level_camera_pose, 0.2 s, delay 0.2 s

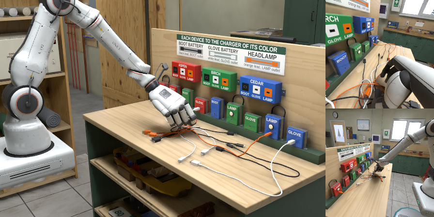R 81 526 1472, 36 90 26, 59 -1 -81, 26, tips 23 34 155, 23 100 156, 9 62 106, -14 57 93, -30 55 85. Base. Camera 570, -1 30 95, 100 2 0
R520632618536590526559499419026t500500500i500500500m500500500r500500500l500500500 B500500500

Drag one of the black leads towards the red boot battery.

R521641618537589526559499419026
